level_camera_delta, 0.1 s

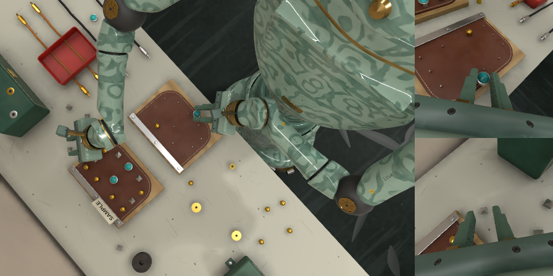R -386 1074 88, -68 72 -11, -16 0 99, 30. L -29 1071 180, -76 64 10, 14 0 99, 22. Base. Camera 1125, -1 99 10, 100 1 0

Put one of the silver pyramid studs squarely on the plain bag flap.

R500500500 L482505503500500500478 B500500500
